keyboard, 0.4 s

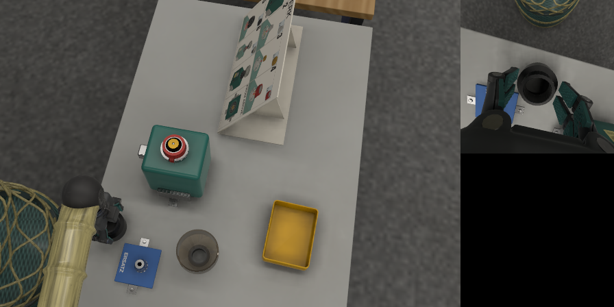R -310 1221 322, 0 100 0, 22 0 98, 76. Camera 1275, 0 92 39, 100 0 0

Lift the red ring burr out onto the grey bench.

> d2 r68 w2 e8 x3
